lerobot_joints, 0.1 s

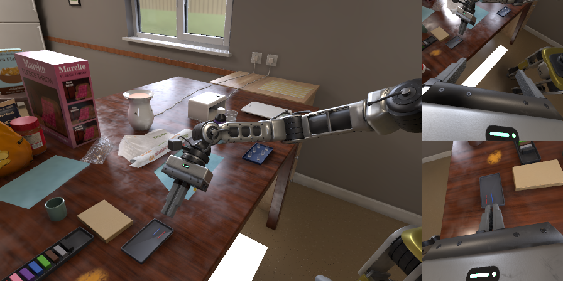R joints 36 49 -30 83 -93 57 -41, 573 -272 31, 52 56 -64, 74 -67 0, 4. L joints 65 39 -36 101 -68 91 -47, 418 88 250, -12 -78 -62, -96 25 -12, 110. Torso joints 437. Camera 601 158 447, -23 -85 -47, -97 23 6
{"right_j1.pos": 36.0, "right_j2.pos": 49.3, "right_j3.pos": -30.3, "right_j4.pos": 83.2, "right_j5.pos": -93.2, "right_j6.pos": 56.8, "right_j7.pos": -41.2, "right_grip.pos": 4, "left_j1.pos": 64.8, "left_j2.pos": 39.4, "left_j3.pos": -36.1, "left_j4.pos": 100.8, "left_j5.pos": -67.6, "left_j6.pos": 90.7, "left_j7.pos": -47.3, "left_grip.pos": 100, "t1.pos": 437.3}

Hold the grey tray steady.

{"right_j1.pos": 36.3, "right_j2.pos": 49.0, "right_j3.pos": -30.4, "right_j4.pos": 82.9, "right_j5.pos": -93.3, "right_j6.pos": 56.9, "right_j7.pos": -41.2, "right_grip.pos": 6, "left_j1.pos": 64.8, "left_j2.pos": 39.4, "left_j3.pos": -36.1, "left_j4.pos": 100.8, "left_j5.pos": -67.6, "left_j6.pos": 90.7, "left_j7.pos": -47.3, "left_grip.pos": 100, "t1.pos": 437.3}
